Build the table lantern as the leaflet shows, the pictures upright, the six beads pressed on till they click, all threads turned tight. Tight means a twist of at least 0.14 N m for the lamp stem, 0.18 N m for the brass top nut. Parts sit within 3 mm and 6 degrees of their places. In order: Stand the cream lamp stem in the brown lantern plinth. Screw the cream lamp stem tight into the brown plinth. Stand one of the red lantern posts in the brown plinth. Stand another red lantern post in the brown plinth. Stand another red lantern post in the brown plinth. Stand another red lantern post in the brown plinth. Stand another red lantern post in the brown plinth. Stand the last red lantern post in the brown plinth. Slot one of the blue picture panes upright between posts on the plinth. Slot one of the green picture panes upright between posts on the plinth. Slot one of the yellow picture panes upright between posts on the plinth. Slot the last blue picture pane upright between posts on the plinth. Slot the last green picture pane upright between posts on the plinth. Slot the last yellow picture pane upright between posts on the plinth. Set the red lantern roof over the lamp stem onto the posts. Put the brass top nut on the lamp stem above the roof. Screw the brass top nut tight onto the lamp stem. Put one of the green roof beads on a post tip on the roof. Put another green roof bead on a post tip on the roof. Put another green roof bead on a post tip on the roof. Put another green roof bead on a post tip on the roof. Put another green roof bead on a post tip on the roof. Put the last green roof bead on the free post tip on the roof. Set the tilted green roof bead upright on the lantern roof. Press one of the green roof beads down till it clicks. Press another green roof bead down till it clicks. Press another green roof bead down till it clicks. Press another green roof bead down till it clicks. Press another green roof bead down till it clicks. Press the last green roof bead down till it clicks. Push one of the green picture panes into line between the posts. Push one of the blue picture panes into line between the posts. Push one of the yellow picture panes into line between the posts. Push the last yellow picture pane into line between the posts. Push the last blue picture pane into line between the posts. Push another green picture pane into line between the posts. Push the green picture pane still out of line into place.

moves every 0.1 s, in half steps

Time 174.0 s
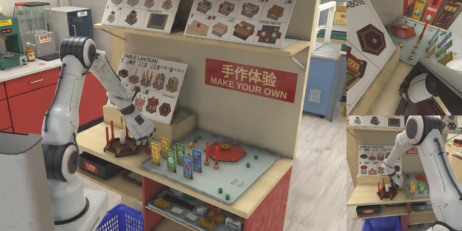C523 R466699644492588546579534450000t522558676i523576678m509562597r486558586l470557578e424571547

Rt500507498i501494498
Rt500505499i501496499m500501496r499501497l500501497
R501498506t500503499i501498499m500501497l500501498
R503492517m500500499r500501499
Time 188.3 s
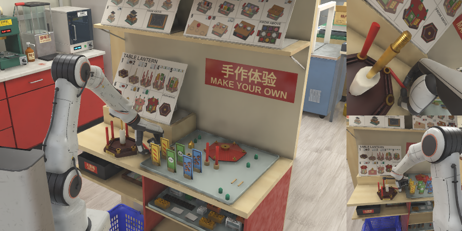C523 R475706625509599489577500564000t524551655i526580657m509562605r486557594l470555585e423580528

Rt501502498i501498498m500500497r500500497l500500497
R498502498m500499495r500500496l501500496
Rt500504498i500497499r500500496l501501496
R500500498t500503499m500500495r500500496l501501496
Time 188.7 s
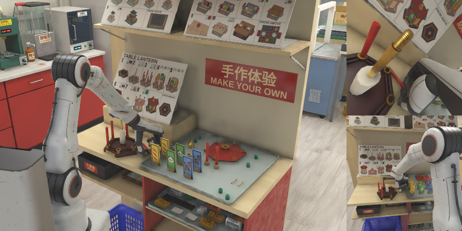C523 R475706625509599489577500564000t525551654i526580656m509561601r486557590l470556581e423580528

Rm500500495r500500496l501501496
R500502498m500500496r500501496l500501497
Rm500500496r500501496l500501497
R500500498m500501496r500501497l500501497
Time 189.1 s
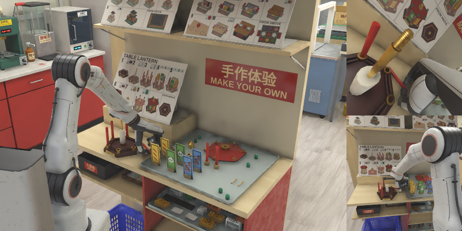C523 R475706625509599489577500564000t525551654i526579655m509562595r486558585l470557576e423580528

Rr499501497l500501498
hold
Rm500501499r499502499
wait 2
R500494498
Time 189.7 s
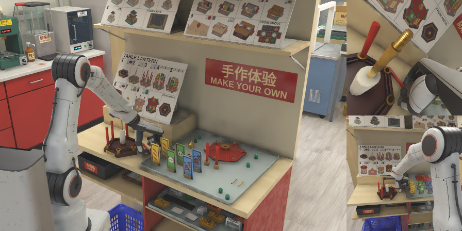C523 R475706625509599489577500564000t525551654i526579656m510563592r485560582l469558574e423580528

R500486498
R500480498
R498480498
R498486498
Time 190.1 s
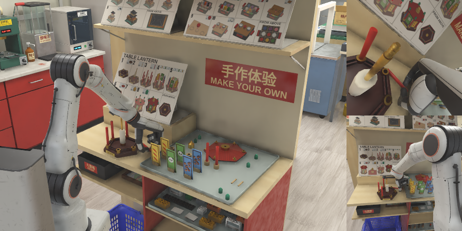C523 R475703625509599489577500564000t525551654i526580656m510563592r485560582l469558574e422580526

hold
hold
R500492498
R500484498t500506497i501495498
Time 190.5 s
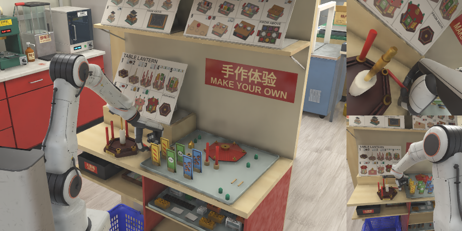C523 R475702625509599489577500564000t525551654i526579656m510563592r485560582l469558574e422579526

R500478498t500509496i501493497m500500499r500501499
R500480498500498500500t501509496r500501498l500501499
R500488500i502492497m500500498l500501498
Rr500501498
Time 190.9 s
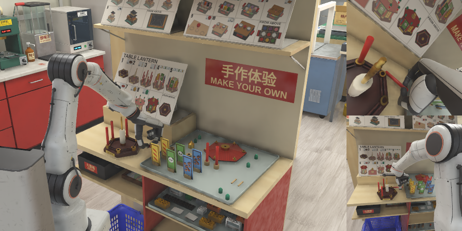C523 R475699625509599489577500564000t525552654i526579656m510563590r486560581l469559573e421579524

hold
Ri501492496
hold
hold
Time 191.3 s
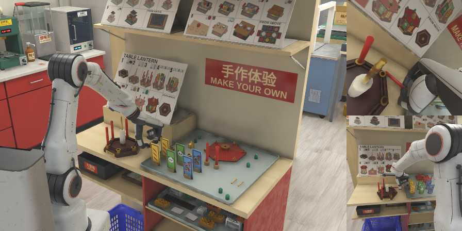C523 R475699625509599489577500564000t525552654i526579657m510563590r486561580l469560572e421579524

R500478498
R500454498
R498428498
R496412501
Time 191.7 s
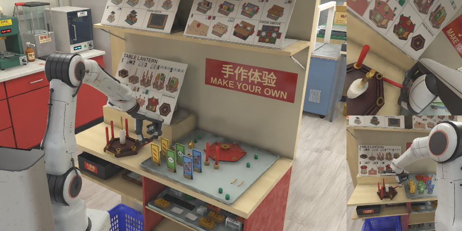C523 R475690625510599489577500564000t525553654i526579656m510563590r486561580l469560572e420577520

R489404516500502500500
R479412535
R465438558500504502500
R455466577500508502500
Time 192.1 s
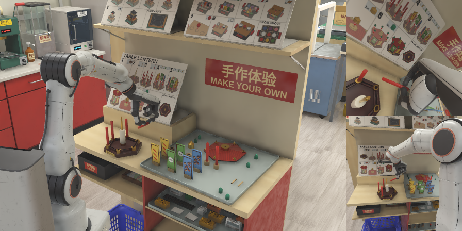C523 R470672632509599489578500563000t525553654i526579656m510563590r486561580l469560572e418577519

R449492586502508502500
R445506587502508500500
R438512582502508500500
R431512577504508501500i501491496m500501499
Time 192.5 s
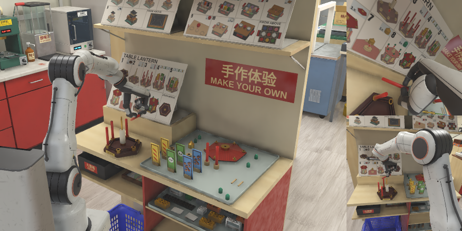C523 R458672651507599489582500557000t525553654i526579656m510563590r486561580l469560572e417583536

R423510563506508501500
R413510551504508501500
R406510537504508501500
R402512524504508503500
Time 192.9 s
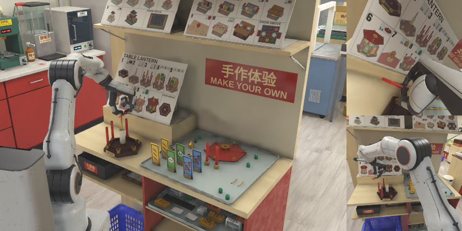C523 R439675664506599491586499551000t525553654i526578657m510564589r486561580l469560572e411590547

R400508510504508503500
R398510499504508503500
R401516494502508500500
R404528492502506502500
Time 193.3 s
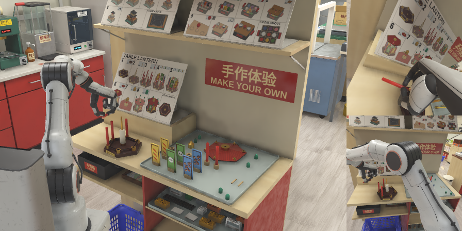C523 R416678665505600493589498545000t525553654i526578657m510564589r486561580l469560572e403593550

R418550495502506502500
R438570494
R464586495500502502500
R485586495
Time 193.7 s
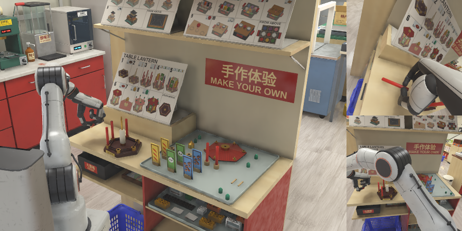C523 R402692664505600494590498543000t525553654i526578657m510564589r486561580l469560572e396598554

R499566496
R500542498
R502520498
R503508496
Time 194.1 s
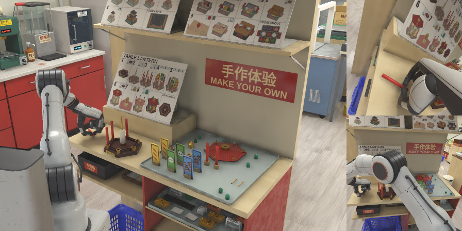C523 R401703664504600494591499543000t525553654i526578657m510564589r486561580l469560572e396601557

hold
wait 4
R502498498
hold
R502498498
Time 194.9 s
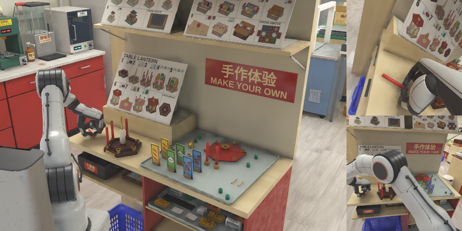C523 R401704664504600494590499543000t525553654i526578657m510564589r486561580l469560572e396601557

hold
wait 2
R502502498
R502504498
R500504498500502500500
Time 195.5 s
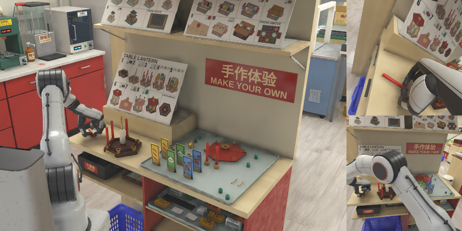C523 R401705664504600494591499542000t525552654i526578657m510564589r486561580l469560572e396601557

R501504496
R501504496
R502504498t500508497i502491495
R502504498
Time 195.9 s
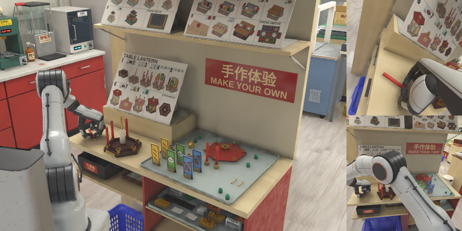C523 R401706664504600494591499542000t525552654i526578657m510564589r486561580l469560572e396601558

R502506498
R501504496
R500498498
hold
hold
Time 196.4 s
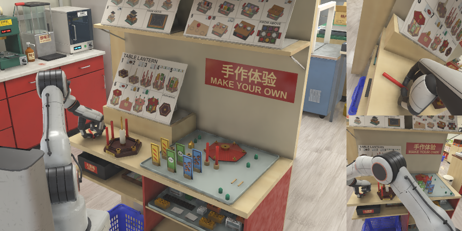C523 R401706664504600494591499542000t525552654i526578657m510564589r486561580l469560572e396602558

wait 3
R501496496
Rt500506498i501493496
Rt500502499i500498499
R502498498t500499500i500501500
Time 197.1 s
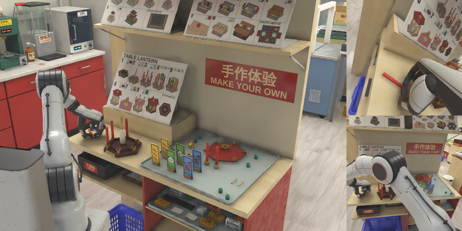C523 R401706664504600494591499542000t525552655i526579657m510564589r486561580l469560572e396601558

Rt500499500
Rt500498500i500502500
Rt500497500i500503500
Rt500494500i499507500m500499503r500499502l500499502
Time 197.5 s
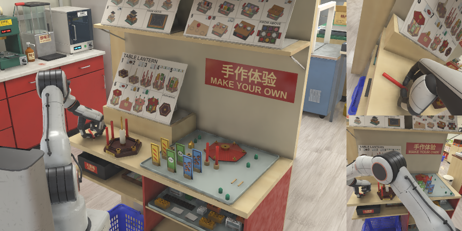C523 R401706664504600494591499542003t525549655i526582657m510564589r486561580l469559572e396602558

Rt500492500i499510500m500499508r500500505l500500504
Rt500495500m499499508r500498505l501499505
Rm499500509r500495506l502497508
Rm500499508r500497506l501497506
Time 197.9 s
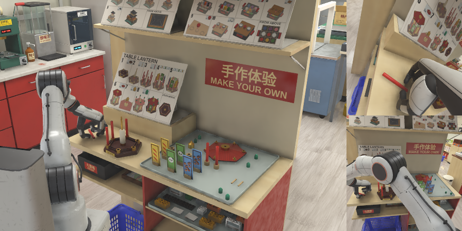C523 R401706664504600494591499542013t524543655i525591657m509563600r486557587l470556580e396602558

Rm500499507r500498505l501498504
Rm500500503r500500503l500500502
Rm500500502r500500503l501500502
Rm500500501r500501502
Rr500501502
hold
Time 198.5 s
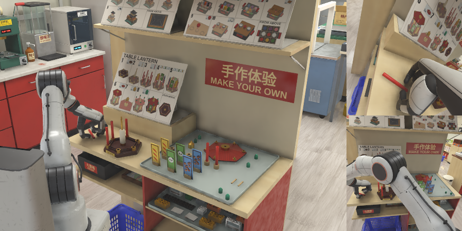C523 R401706664504600494591499542013t524543655i525591657m509562605r486557593l470556584e396602558

R500498498502500500500i500499500
R501494496506500503500t500502499i500497498m500500499r500500499l500500499
R503492496509500504500t500502500i500498500m500500501r500500501l500500501
R503490496511500504500t500502499i500498499m500500499r500500499l500500499
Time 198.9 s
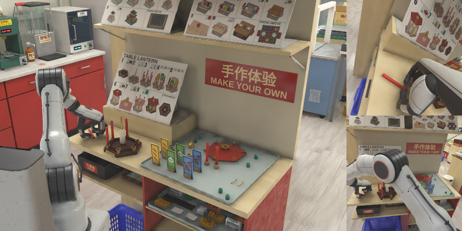C523 R401705664502600499591499542010t525544654i525589657m509562605r486557594l470556585e396600556

R503490496513502507500t500503499i500496499m500500496r500501496l500500497
R503492496515502507500t500500501i499500500m500500501r500500501l501500500
R501494494513500507500t500499501m500500502r500500502l500500502
R501496494513500505500i500502501l500500502
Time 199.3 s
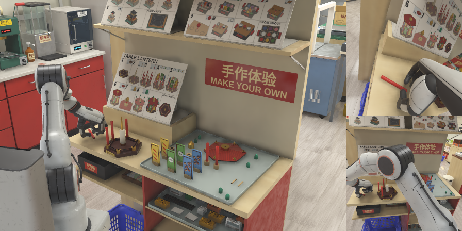C523 R401704664497600509591499541009t524545655i525589656m509562605r486557593l470556585e398595551

R503496496513502505500
R501494496513502507500
R501494494513502507500
R503496494513502507500
